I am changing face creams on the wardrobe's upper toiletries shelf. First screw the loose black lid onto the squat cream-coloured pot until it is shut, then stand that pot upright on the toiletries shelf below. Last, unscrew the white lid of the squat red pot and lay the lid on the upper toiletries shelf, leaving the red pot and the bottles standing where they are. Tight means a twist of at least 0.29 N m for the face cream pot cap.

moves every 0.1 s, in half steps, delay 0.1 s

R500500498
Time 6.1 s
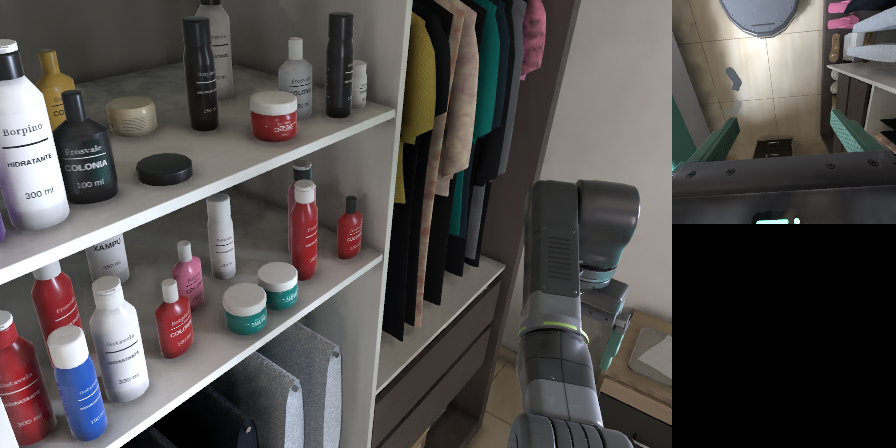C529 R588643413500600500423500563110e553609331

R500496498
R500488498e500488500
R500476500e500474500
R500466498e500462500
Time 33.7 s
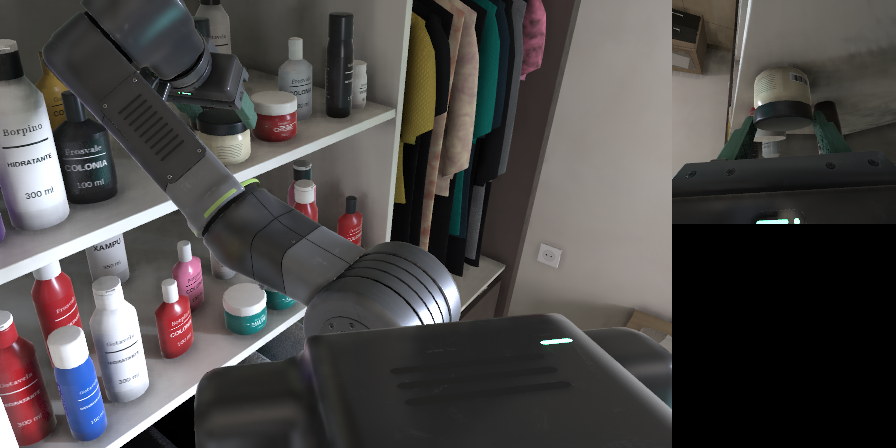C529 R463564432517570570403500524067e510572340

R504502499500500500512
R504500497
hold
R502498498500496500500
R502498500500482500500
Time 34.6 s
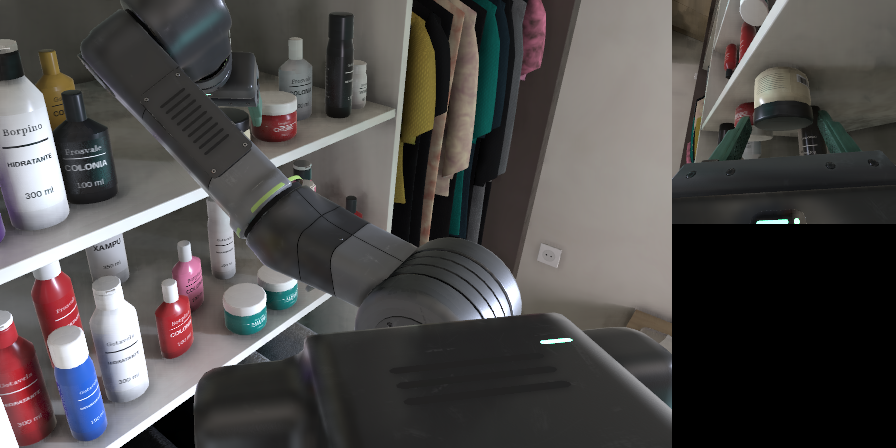C529 R462564431496570572400501493079e520568335

R500498498500430502500
R500498498500430500500
R500498498500430500500
R500500498498432500500
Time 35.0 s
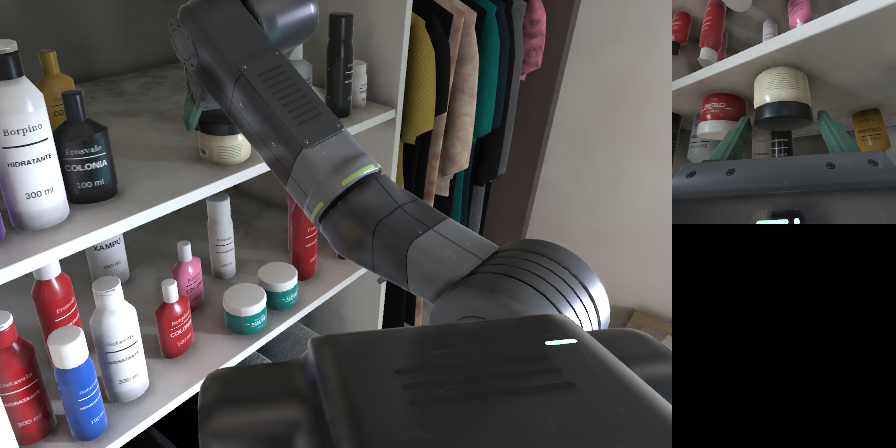C529 R461564431460570560417501444079e533564330

R499498496498432500500
R499498496500430500500
R501498496500430502500
R501500496500430502500
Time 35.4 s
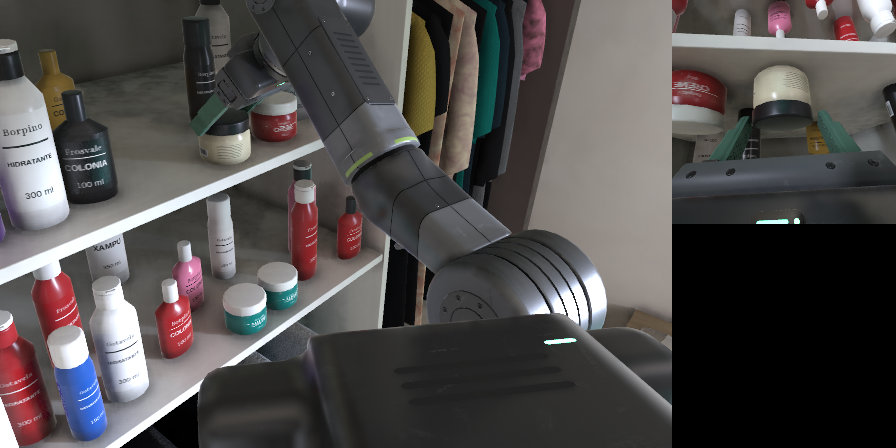C529 R461564431436570532456501410079e534565335

R501500496500432500500
R501500496498442500500
R503500495498456500500
R503500493500476500500
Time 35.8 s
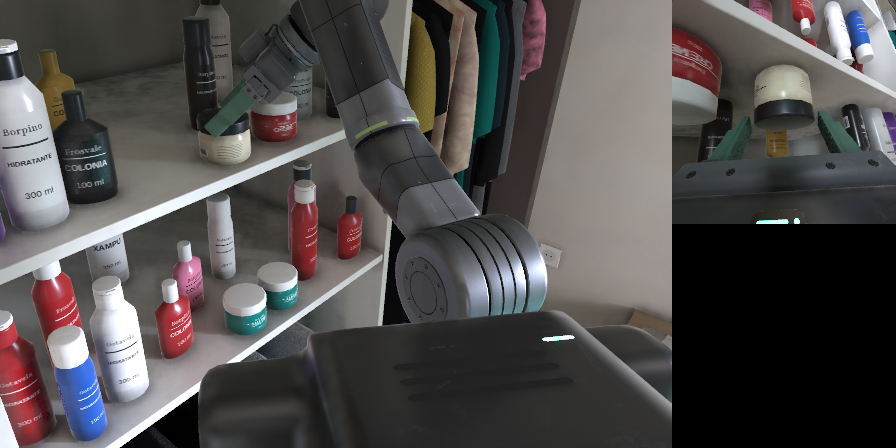C529 R460564430428569500500500400079e530570352

R501500496500492500500
R501500496
R502500498
R502500498500500500460
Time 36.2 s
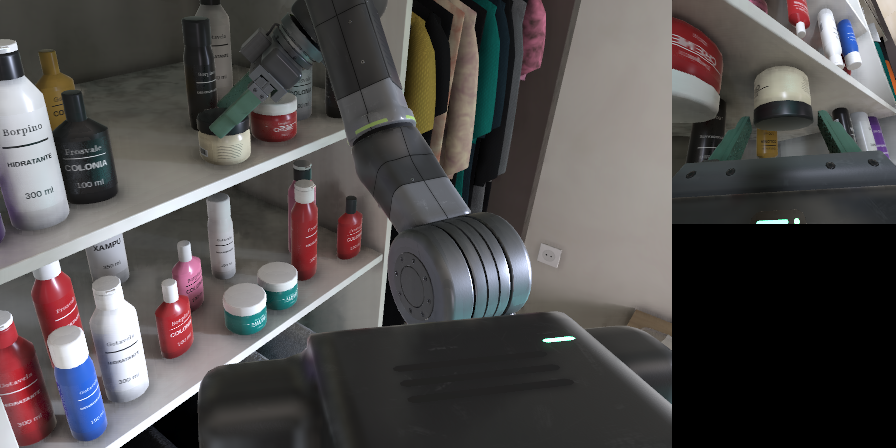C529 R461564430428569495508501400079e528572357

R502498498500500500460
R502498498500500500460
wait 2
R502500498500500500460
R502500498500500500490
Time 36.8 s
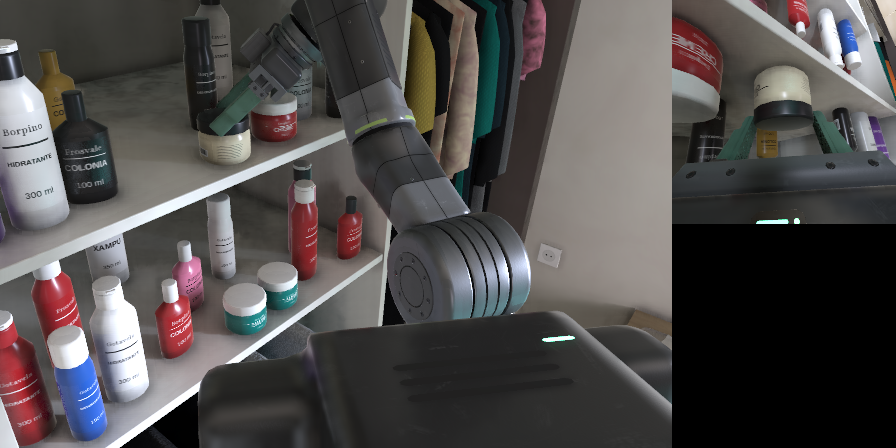C529 R461564430428570495508500400067e528573357

R498506500500500498490
R496512501500500498490
R492518501499500496500
R490522503499502496500
R491524505499514496500
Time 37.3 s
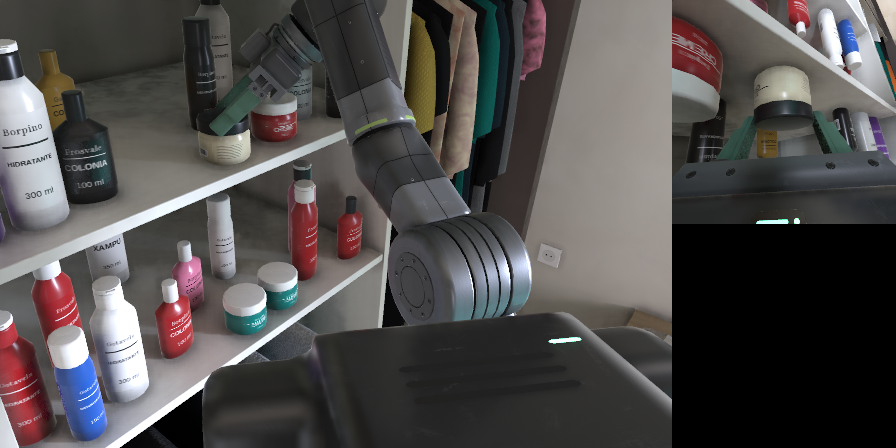C529 R461564430429570495507501400067e528573358

R489526508499528494500
R489528508499540494500
R489528510497548494500
R489528510497550494500
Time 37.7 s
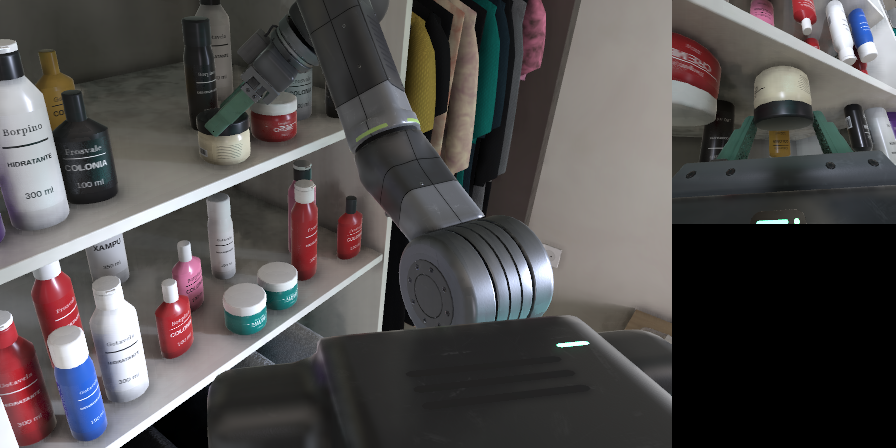C529 R460564430429570509489501401067e530569349

R490528512497548494500
R492528511495540495500
R491528509495534495500
R491528509495528497500
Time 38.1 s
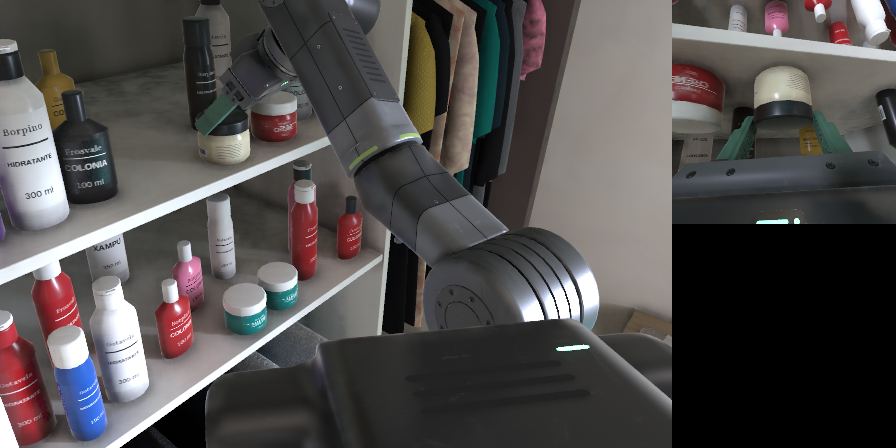C529 R460564431436570533455501411067e533566338

R491528509495524497500
R494528511495524495500
R494528511495524497500
R495528509495522497500
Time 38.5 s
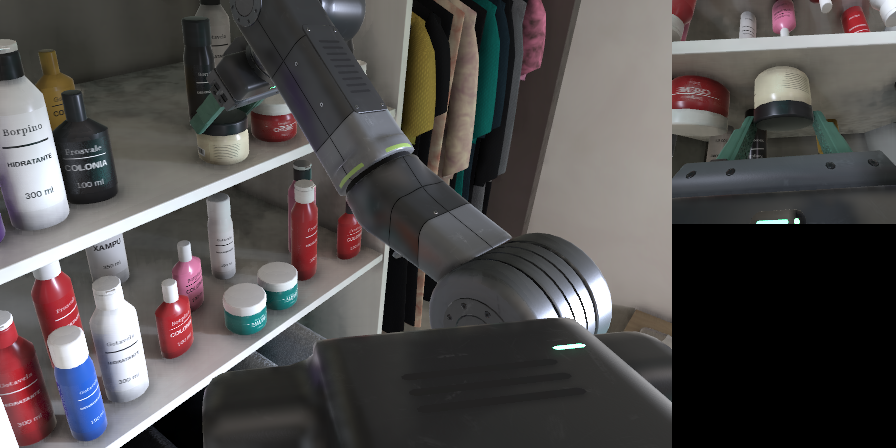C529 R460564431443570544439501421067e534565334

R497528509495520495500
R497528509493520495500
R497528509493520497500
R497528509495520497500
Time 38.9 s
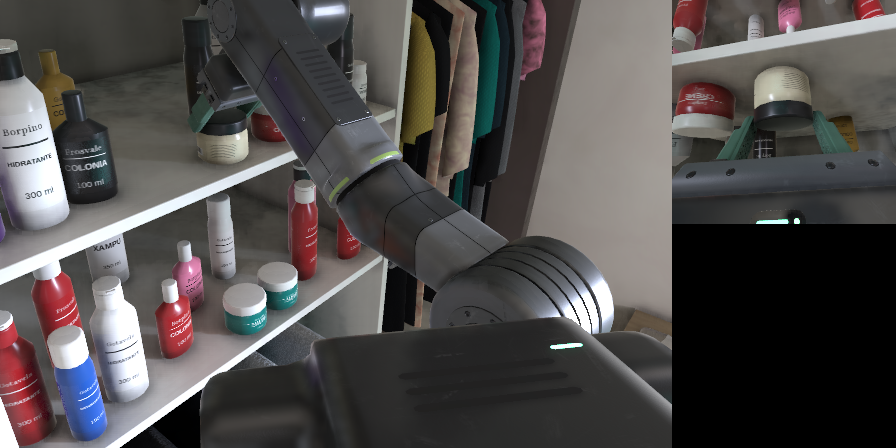C529 R460564432451570553427501432067e533564332

R497528509495520497500
R497528509493520497500
R497528509493518497500
R497528509493518497500
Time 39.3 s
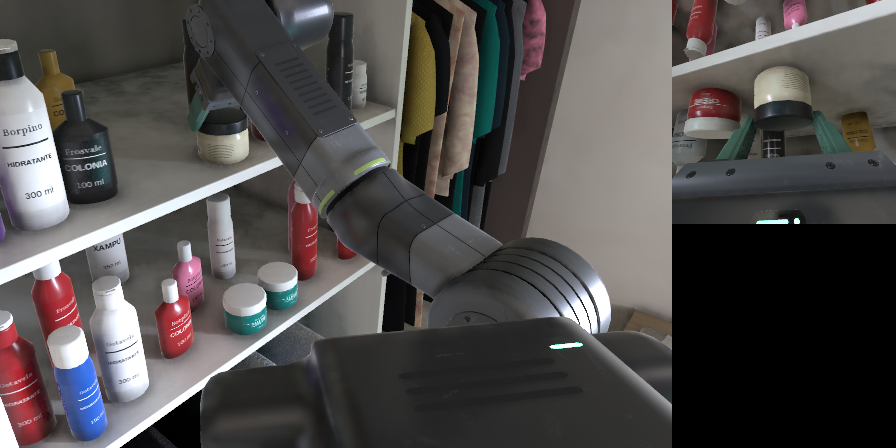C529 R461564432459569559418501442067e532564331

R497528507493520497500
R497528507493520497500
R497528507493518497500
R499528506494518499500
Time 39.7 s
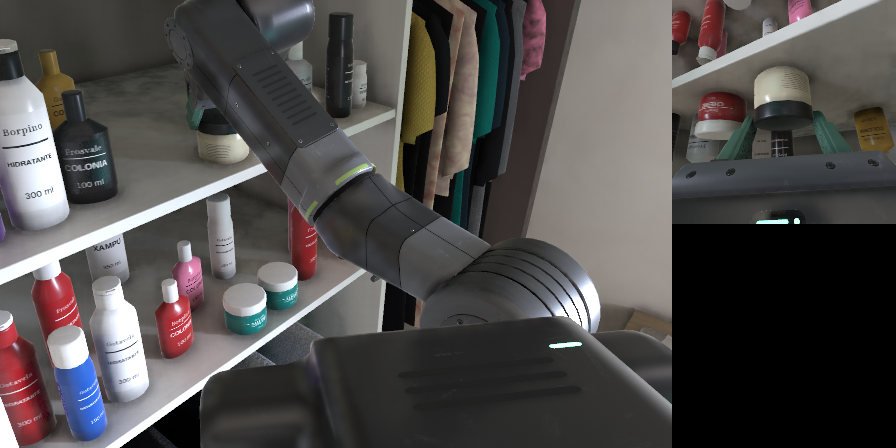C529 R461564432467570564412501453067e531565331

R499528506494520499500
R499528506493520497500
R497528507493518497500
R497528507494512499500
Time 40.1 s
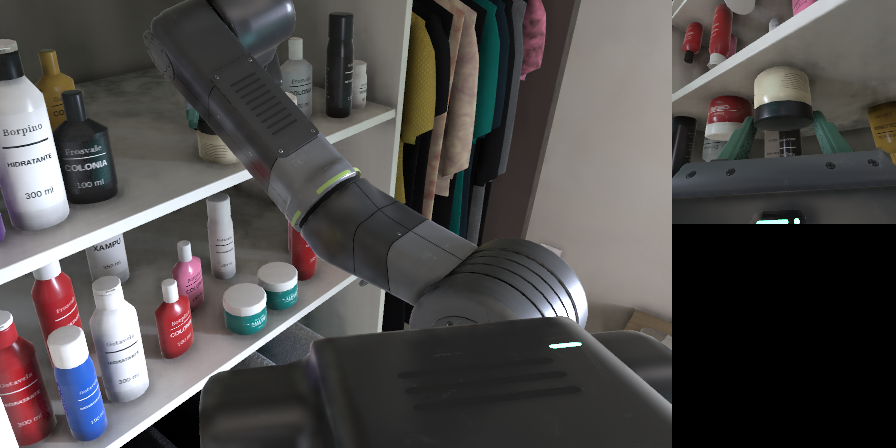C529 R461564432475569568406501465067e529565332

hold
hold
R497530509
R497532509491506497500
R498532510491510497500
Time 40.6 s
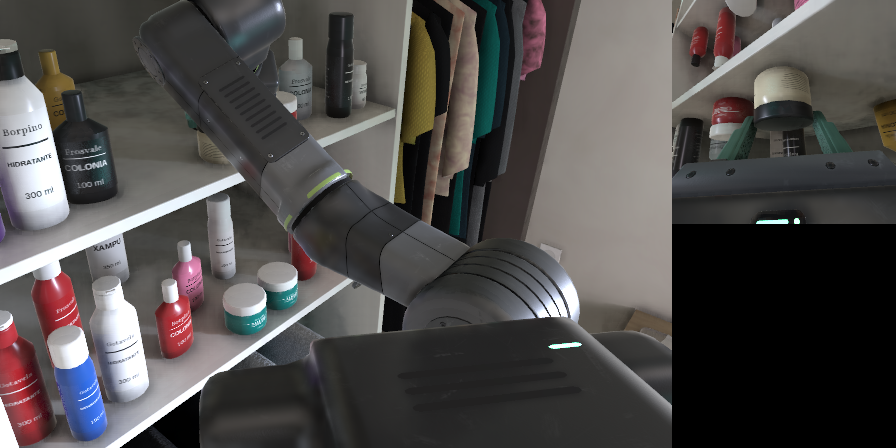C529 R461564432477569568405500468067e528565332

R498532510493514497500
R498532510493516497500
R497532509493518497500
R497532509494518499500
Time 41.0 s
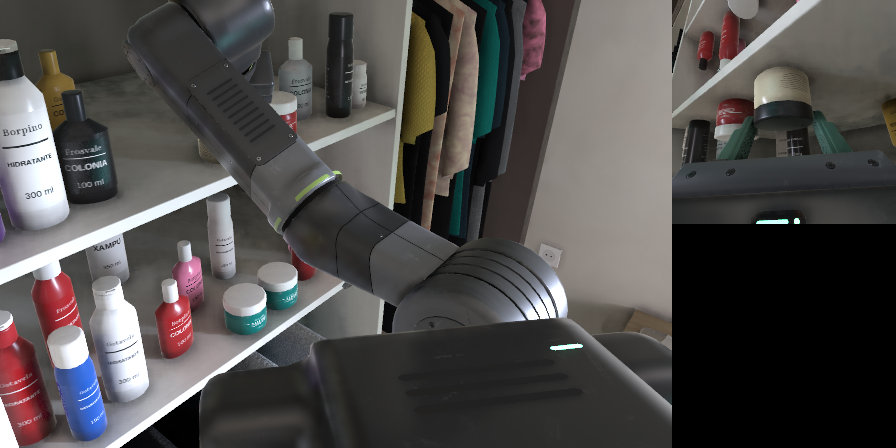C529 R461564433484570570403500477067e525566333

R499532508492518499500
R497532509492520499500
R497532509493520497500
R497532509494518499500
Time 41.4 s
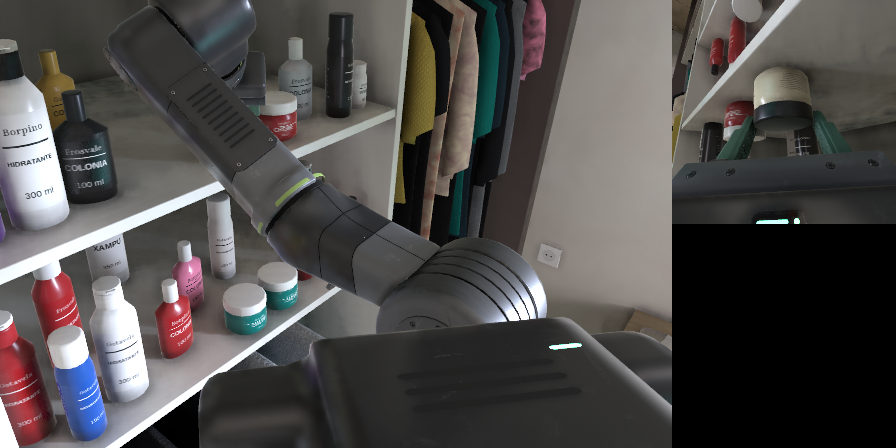C529 R462564433491570571401500488067e523567334

R497532509492514499500
R497532509492510499500
hold
hold
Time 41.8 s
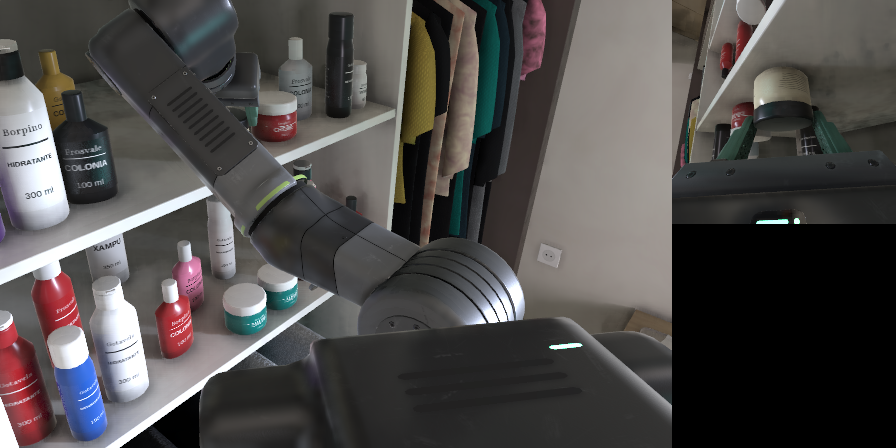C529 R462564433498570572400500497067e520568336

R501516504496500499500
R504498497500498498500
R515478490500496498500
R529460477500492500500
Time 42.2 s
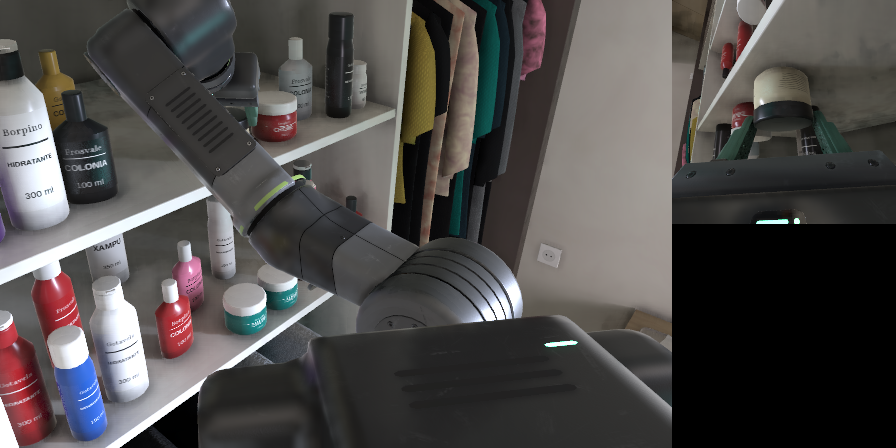C529 R462564433498570572400500497067e520568335

R559460461500484502500
R585476447500476500500
R597506445500472500500
R588538454500472500500
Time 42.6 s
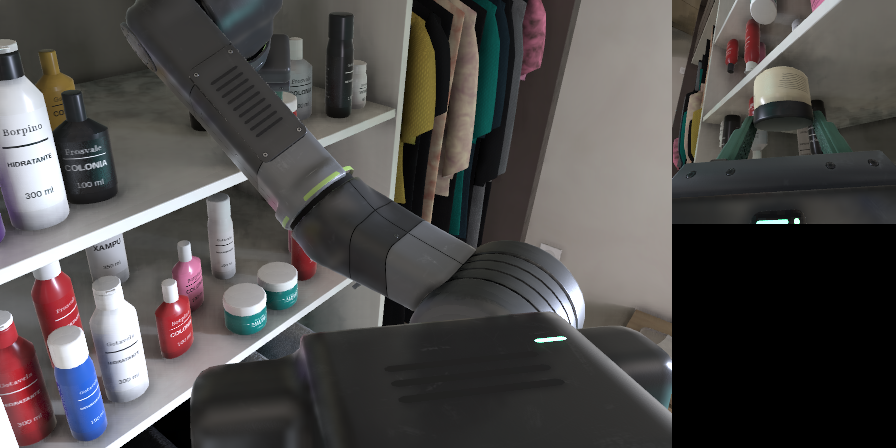C529 R473557425490570571401501485067e533564327

R567572472500472500500
R545594489500472500500
R523606507502472502500
R507606517504472501500
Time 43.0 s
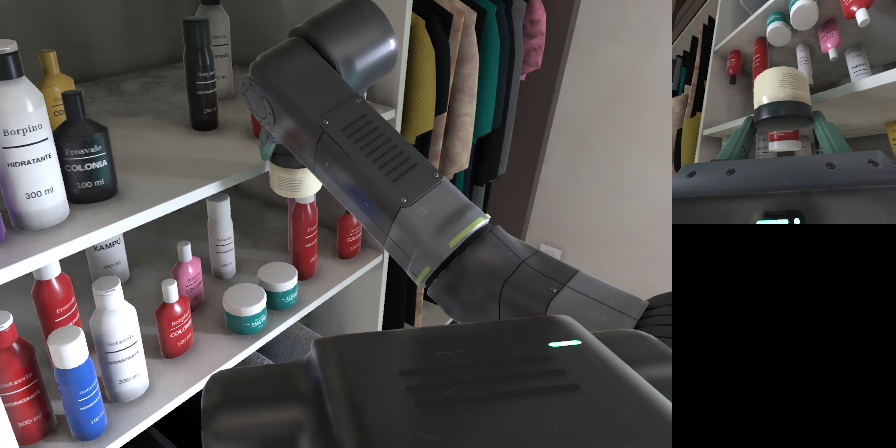C529 R487571418474569568407500464067e555562310

R492600527507474503500
R483590535507476505500
R481570533507480503500
R484546527505486503500
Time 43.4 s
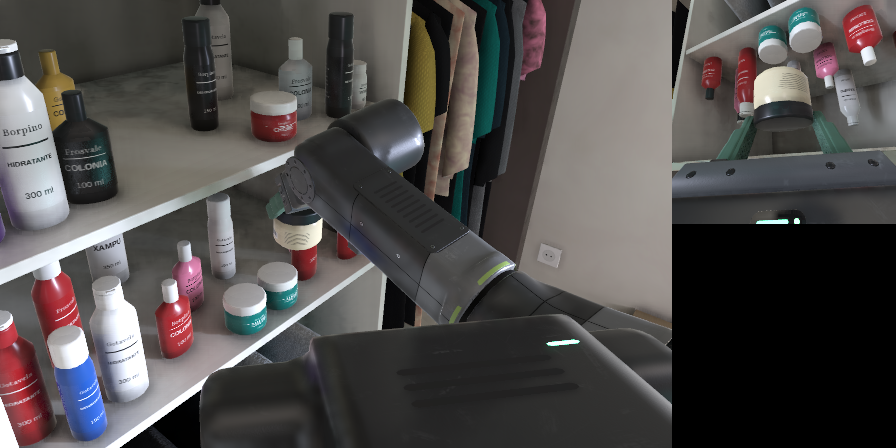C529 R486593424459565564416500446067e556563307

R492520513502492502500
R498504502
hold
hold
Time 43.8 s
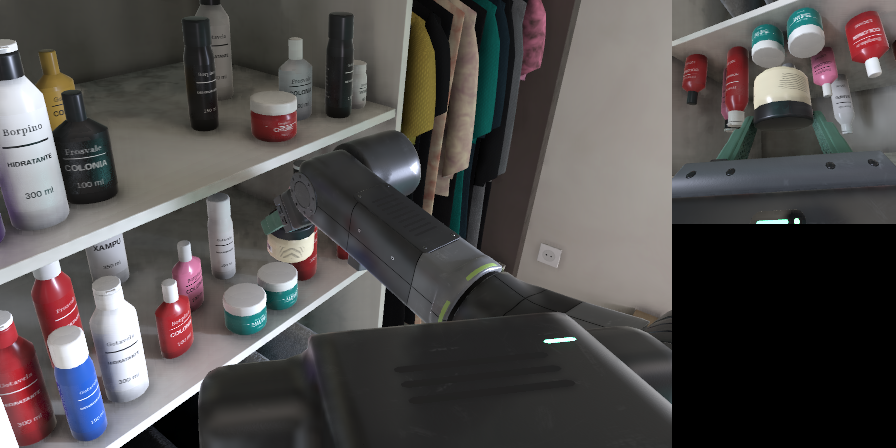C529 R484600428454563562420500440067e554562309

R502500500
hold
R502500500
R502500500
hold
R502500500
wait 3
R492514511503494504500
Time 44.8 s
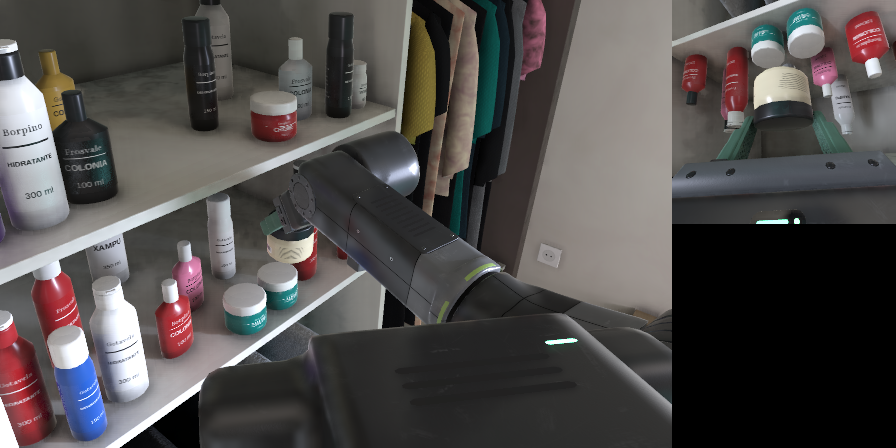C529 R484600428454564562420500440067e554562310

R478530526507488505500
R460544544509484507500
R447548554509482507500
R438548562505484505500
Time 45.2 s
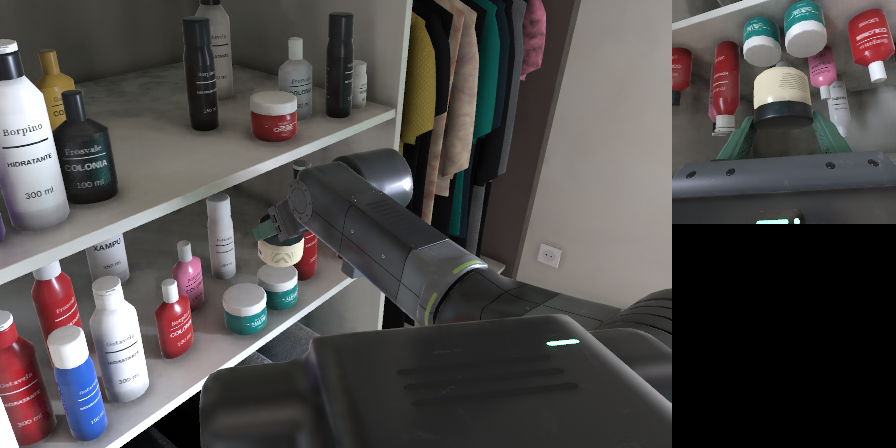C529 R478606433448560561425501434067e550562315

R436544562503488504500
R439546554502490502500
R446550543500490500500
R458556531495490497500
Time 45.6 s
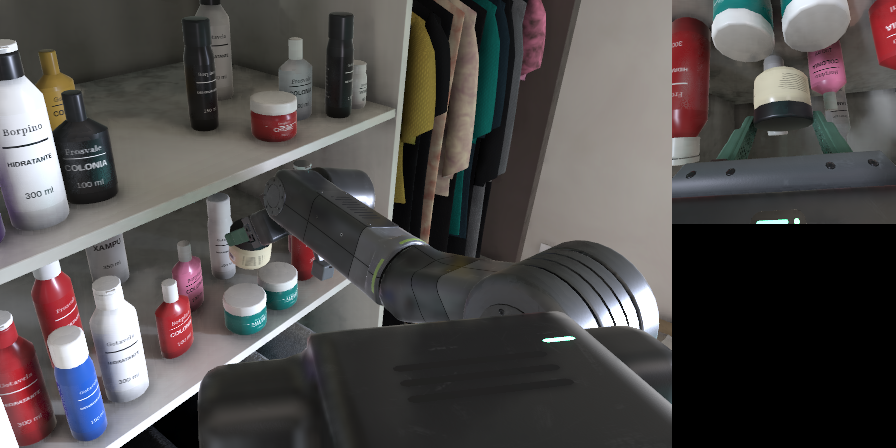C529 R463618448440557556432501427067e536564334

R472560518495492493500
R485556508495494493500
R492550501493494491500
R496542499493496491500
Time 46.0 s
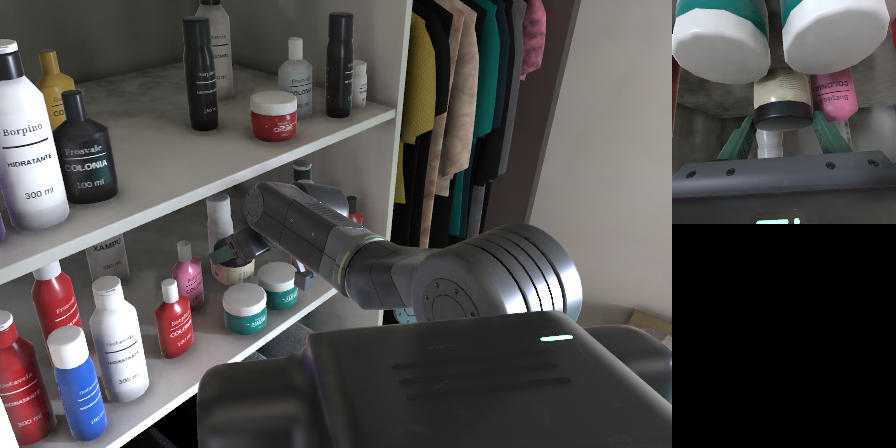C529 R457630452440561551436501423067e531567341

R498536498493496491500
R500528498493498491500
R502518500495500495500
R502508498498500498500
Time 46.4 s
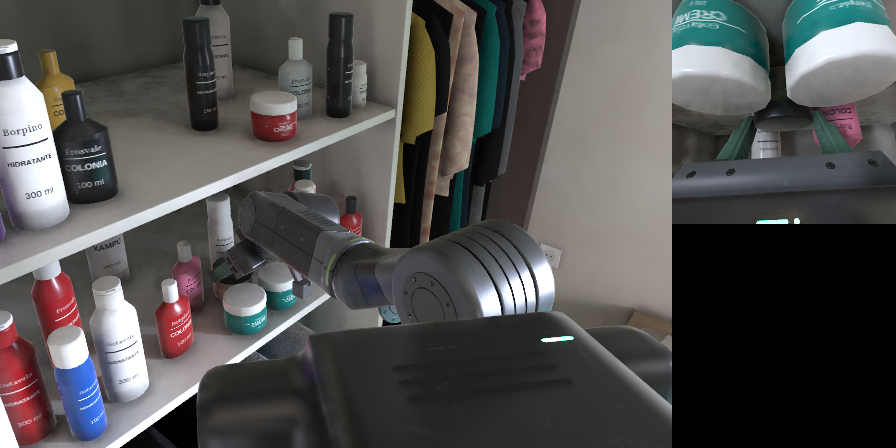C529 R456638452443568545438500421067e528568345

hold
hold
R504504499500500498511
hold
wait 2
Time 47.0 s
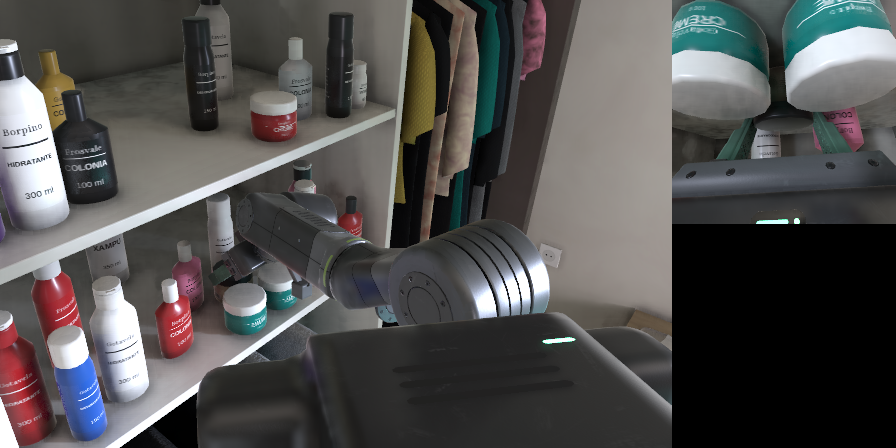C529 R456639452443569545438500421067e528568346

hold
R502498498
R501494496
R507480495505500505500
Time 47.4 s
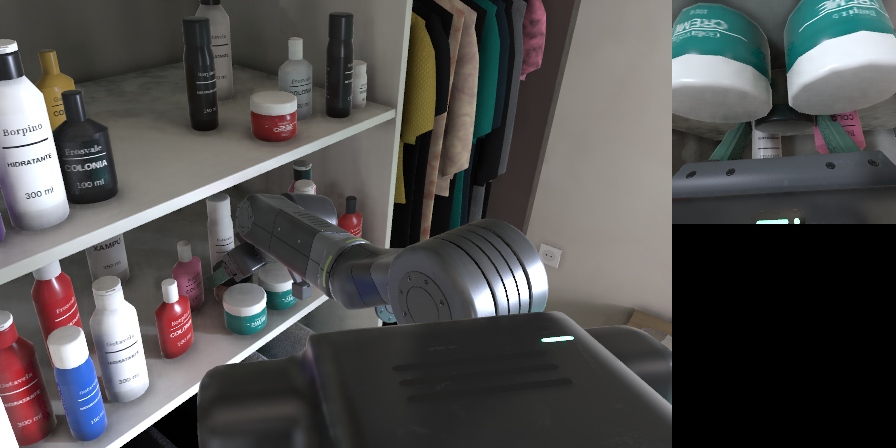C529 R456639452444570544438500421078e528569346

R515460490510500513500
R531438475513500516500
R547424463513500516500
R558418455510498515500
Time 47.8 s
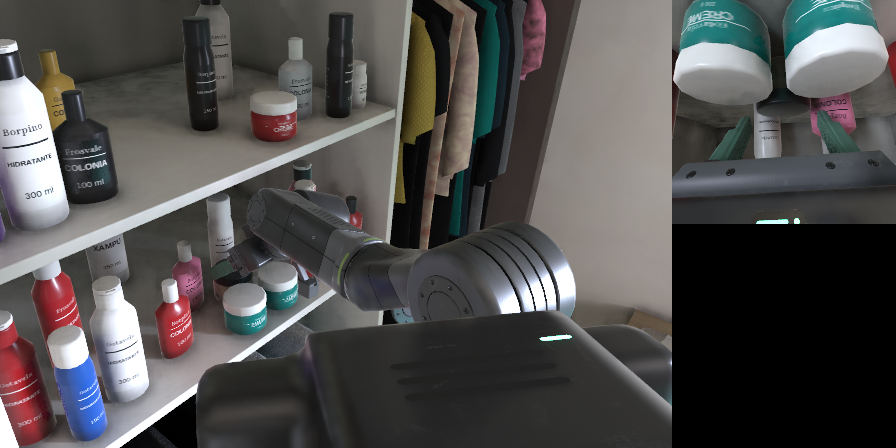C529 R460632450439563549438501421078e533566340

R564420454510498513500
R566420456508500511500
R567418460505500507500
R566414466505500505500
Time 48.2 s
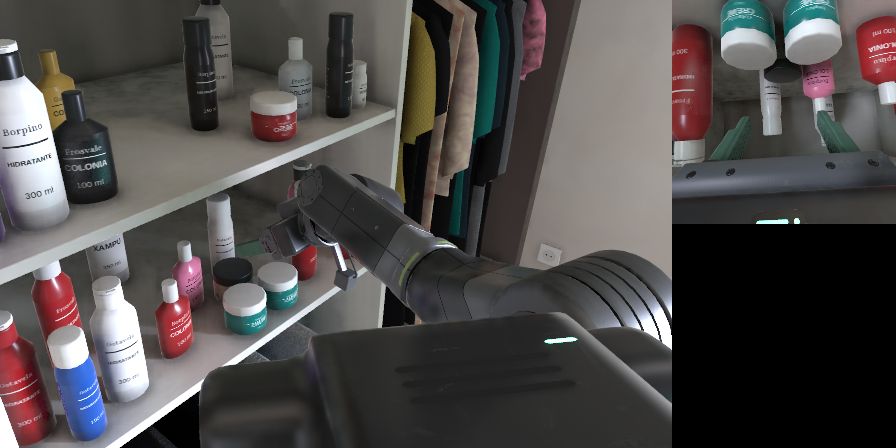C529 R473614440433552553439500421078e545562323

R563410472503500504500
R556406480503500504500
R549402487
R536396499500502502500
